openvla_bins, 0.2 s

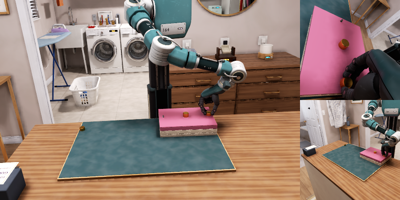R 265 53 1206, 4 92 39, -90 -14 42, 16, tips 14 29 124, 24 60 125, 6 60 125, -10 40 59, -21 40 53. Base. Camera 1495, -4 -92 -39

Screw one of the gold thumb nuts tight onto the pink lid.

128 128 128 130 201 160 3 128 128 128 128 128 128 128 128 128 128 128 127 128 129 127 128 128 128
